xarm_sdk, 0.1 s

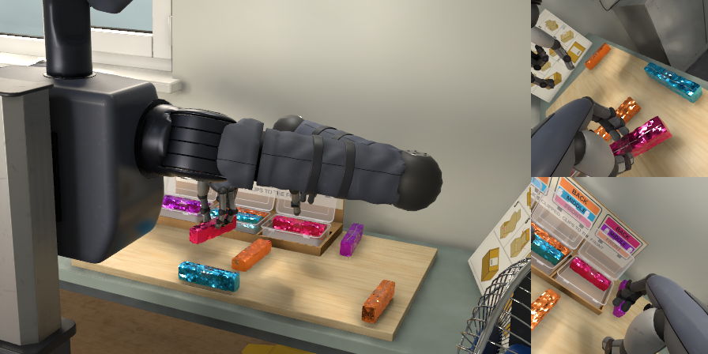R 490 -246 170, 12 0 -99, 99 0 12, 44, tips 15 17 124, 24 76 125, 6 76 125, -10 40 66, -22 39 60. L 475 -48 101, 0 2 -100, 24 97 2, 22, tips 15 -27 125, 24 -64 126, 7 -65 126, -9 -40 59, -21 -40 54. Base. Camera -897 -731 701, 88 36 -31, 39 -92 4
right.set_servo_cartesian([490.3, -246.4, 170.3, 173.2, 0.1, 89.8])
right.set_gripper_position(387)
right.move_thumb(15.2, 17.3, 124.4)
right.move_index(24.1, 75.9, 125.2)
right.move_middle(6.4, 76.1, 124.9)
right.move_ring(-9.8, 40.5, 65.9)
right.move_little(-21.5, 39.2, 59.7)
left.set_servo_cartesian([475.0, -48.0, 100.9, 178.9, 0.0, 166.4])
left.set_gripper_position(196)
left.move_thumb(14.8, -27.1, 124.6)
left.move_index(24.3, -63.8, 125.5)
left.move_middle(6.7, -64.6, 125.7)
left.move_ring(-9.4, -39.8, 59.3)
left.move_little(-21.0, -40.1, 53.8)
base.move(0.0, 0.0, 0.0)

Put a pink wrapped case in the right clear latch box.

right.set_servo_cartesian([490.5, -246.5, 170.6, 173.1, 0.1, 89.8])
right.set_gripper_position(386)
right.move_thumb(15.1, 17.5, 124.4)
right.move_ring(-9.8, 40.5, 66.0)
right.move_little(-20.9, 39.1, 59.4)
left.set_servo_cartesian([494.6, -45.7, 108.8, 176.8, -0.1, 181.4])
left.set_gripper_position(67)
left.move_thumb(16.0, -38.8, 121.6)
left.move_index(22.7, -57.5, 123.6)
left.move_middle(6.4, -58.8, 123.7)
left.move_ring(-9.4, -40.8, 57.2)
left.move_little(-20.5, -39.5, 53.0)
base.move(0.1, 0.0, 0.0)
